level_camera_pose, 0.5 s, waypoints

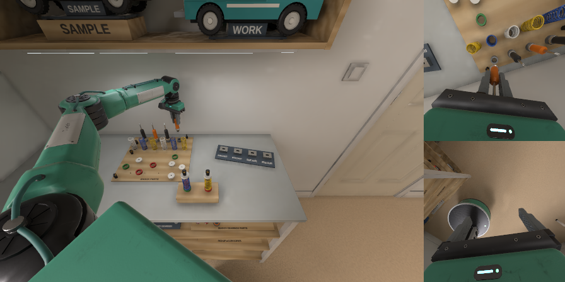R 551 514 6, 0 100 0, 86 0 -51, 110. L -199 505 734, 0 100 -1, -86 0 51, 19. Base. Head 31 41. Camera 659, 0 66 75, 100 0 0
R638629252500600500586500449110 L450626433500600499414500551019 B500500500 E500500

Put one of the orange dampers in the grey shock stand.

L472623426500600500400500504000 E499500
